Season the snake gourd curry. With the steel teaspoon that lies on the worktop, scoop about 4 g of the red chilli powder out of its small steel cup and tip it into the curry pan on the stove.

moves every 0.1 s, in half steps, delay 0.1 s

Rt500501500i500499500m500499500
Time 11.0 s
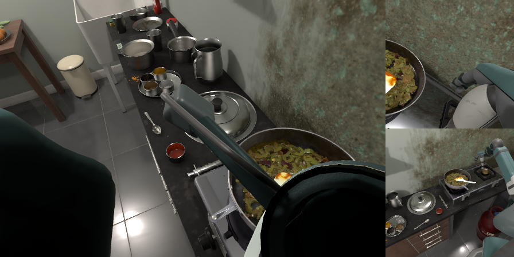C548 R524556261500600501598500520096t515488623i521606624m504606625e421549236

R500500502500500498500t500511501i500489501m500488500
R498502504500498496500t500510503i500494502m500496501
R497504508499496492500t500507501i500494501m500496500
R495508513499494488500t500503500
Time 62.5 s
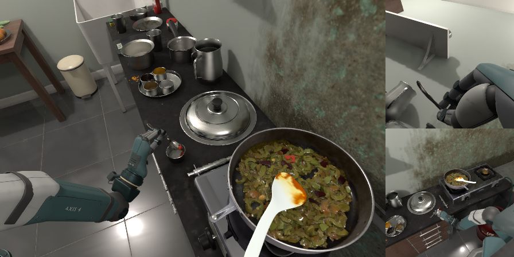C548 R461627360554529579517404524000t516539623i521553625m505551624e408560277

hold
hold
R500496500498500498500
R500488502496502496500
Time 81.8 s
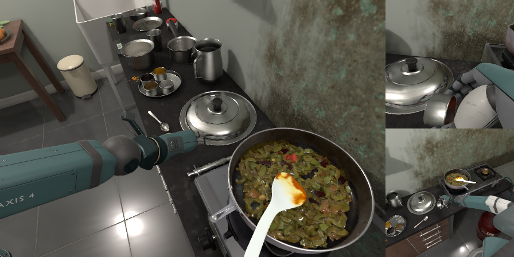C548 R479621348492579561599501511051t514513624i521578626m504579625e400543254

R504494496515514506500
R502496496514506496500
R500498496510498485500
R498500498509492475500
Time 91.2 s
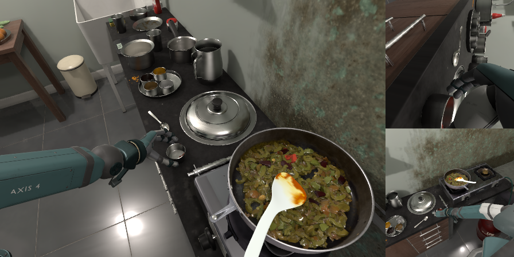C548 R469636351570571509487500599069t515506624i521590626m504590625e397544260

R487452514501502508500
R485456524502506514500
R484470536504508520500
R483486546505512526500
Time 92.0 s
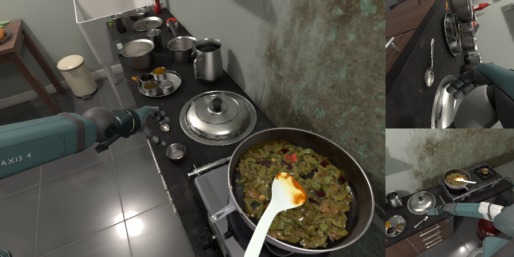C548 R462626366548587505502493600071t515504624i521590626m504590625e397547266

R481504559503518528500
R481504559503518528500
R482504556503520526500
R482504556503520526500
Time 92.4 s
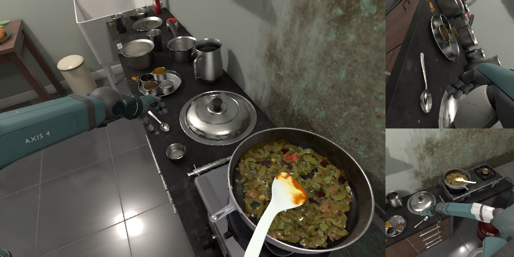C548 R458627377532595501515493599071t515504624i521590626m504590625e399553273

R480506557501520526500
R482508554501520524500
R487514544500518520500
R488518534500514516500
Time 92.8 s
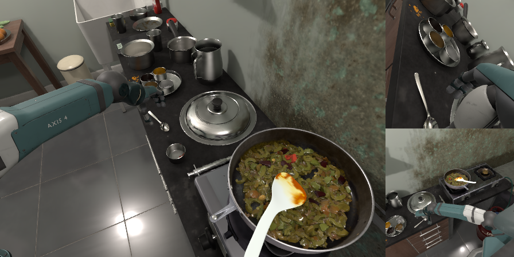C548 R454629388513599499531497595071t515504624i521590626m504590625e402562283

R491518523501508510500
R495516513500504504500
hold
R500502500
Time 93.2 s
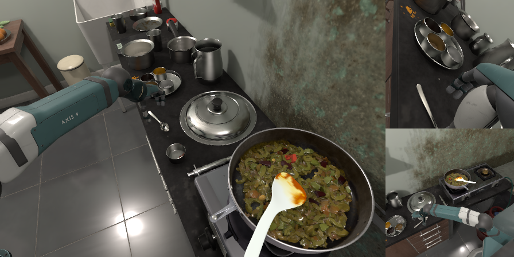C548 R452633394505600498538500593071t515504624i521590626m504590625e403569288

hold
hold
Rt500512500i500490500m500488500
R500502500
R500504500t500511500i500490500m500488500
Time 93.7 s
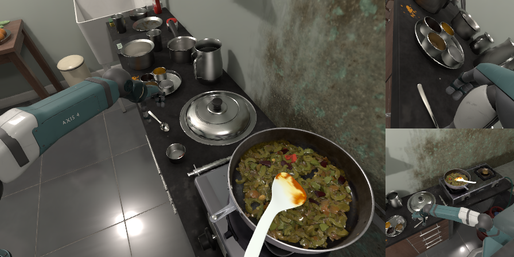C548 R452633394505600498538500593060t515509624i521585626m504584625e403569288

R500506500t500510500i500489500m500488500
R500506498t500509500i500488500m500488500
R500506498t500509500m500495500
R500504500t500503500i500493500m500496500
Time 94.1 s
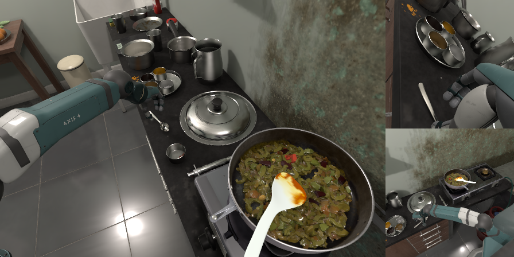C548 R452635394505600498538500593032t515523624i521570626m504569625e403569288

R500504500t500503500
R500506500i500497499m500499499
R500506500t501511498i500492498m500496499
R500506500t500503499i500498499m500499500
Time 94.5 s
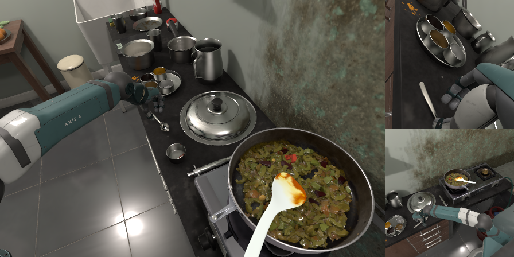C548 R452636394505600498538500593023t515527624i521564625m504567625e403569288

R500506500t501508498i500495499m500497500
R500506500t499497501i500504501m500501501
R500508500i500504501
R498514498
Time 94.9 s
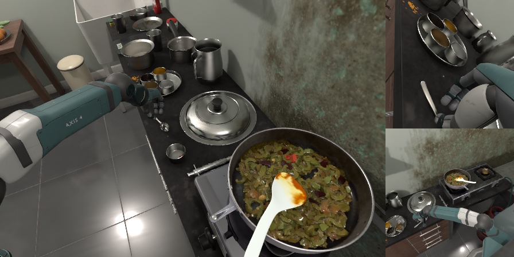C548 R452637394505600498538500593019t515530624i521563625m504565625e403570289

R498520498
R500516500t500499500
R500512500
hold
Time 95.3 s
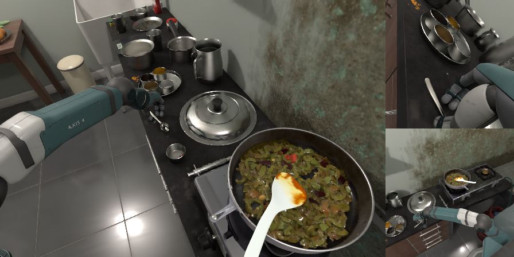C548 R452640394505600498538500593023t515528624i521566625m504566626e403570289

hold
hold
Rt500505500i500495500m500494500
hold
Rt500505500i500495500m500494500
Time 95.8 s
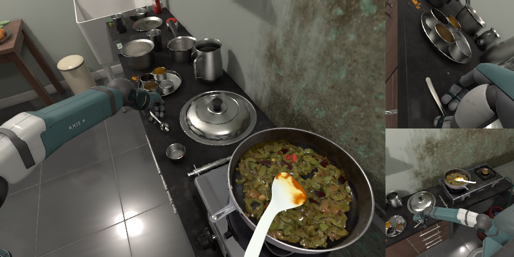C548 R452641394505600498538500593017t515531624i521563626m504562626e403570289

Rt500504500i500495500m500494500
Rt500504500i500495500m500494500
Rt500504500i500494500m500494500
Rt500499500i500499500m500494500
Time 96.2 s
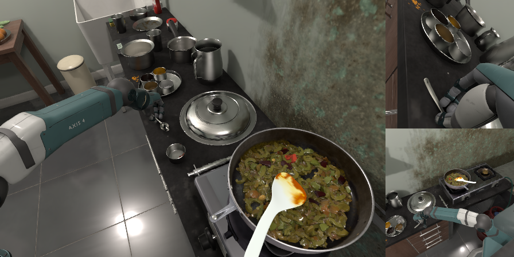C548 R452641394505600498538500593007t515535625i521557626m504555626e404570289

Rt500502499i500498499m500499499
hold
Rt500504499i500496499m500500499
hold
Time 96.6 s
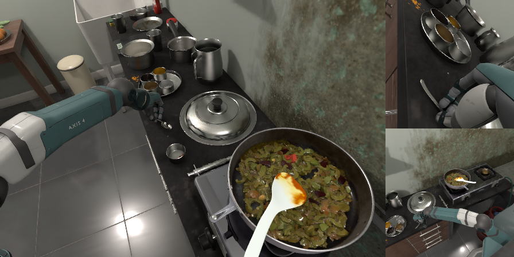C548 R452641394505600498538500593005t515535624i521557625m504553625e404570289

hold
hold
hold
hold
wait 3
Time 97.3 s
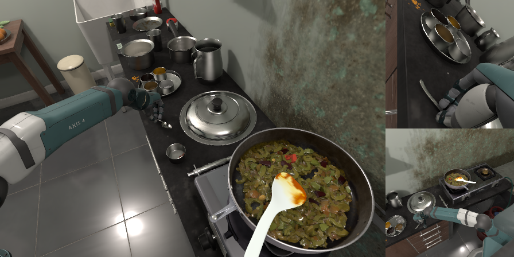C548 R452641394505600498538500593003t515536624i522556625m504552625e404570289

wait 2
Rt501507499i499495499m500499500
Rt501513496i499492497m500497499
Rt502517494i499488495m500496498
hold
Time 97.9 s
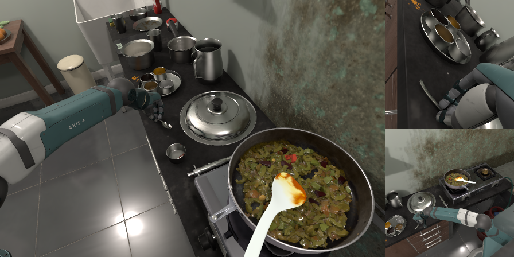C548 R452641394505600498538500593000t516538624i521555625m504551625e403570289

Rt500509497i499493497
Rt500504499i499496498m500499500
R500500500t500505498i499495498
Rt500507498i500494498
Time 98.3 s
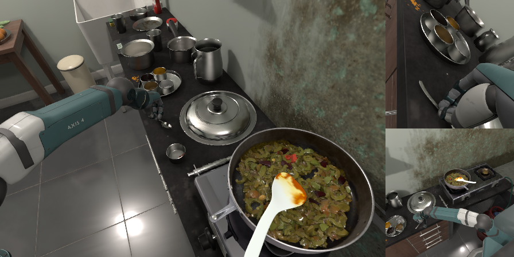C548 R452640394505600498538500593000t516542623i521552624m504549623e403570289

hold
R500502500
Rt501508497m501499499
Rt500503498i499498498m500503500
